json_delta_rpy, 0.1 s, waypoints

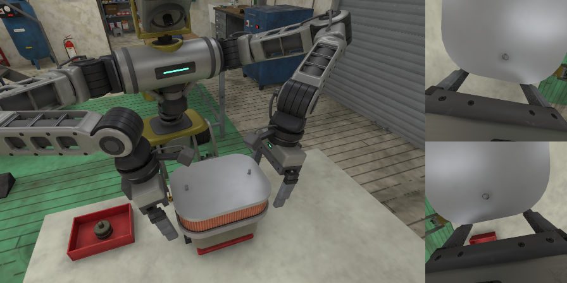R 415 -145 129, 3 19 -98, 99 -14 0, 110. L 447 84 129, -3 -19 -98, -99 14 0, 110. Base. Camera 733 -176 521, -74 33 -59, 43 90 -3

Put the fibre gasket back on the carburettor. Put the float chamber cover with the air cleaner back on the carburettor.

{"right": {"position": {"x": -13.0, "y": -27.0, "z": 10.0}, "rotation": {"roll": 0.4, "pitch": -0.1, "yaw": 0.0}}, "left": {"position": {"x": -0.4, "y": 22.4, "z": 10.0}, "rotation": {"roll": -0.8, "pitch": 0.1, "yaw": -0.5}}, "base": {"forward": -0.1, "left": 0.0, "turn_left": 0.0}}
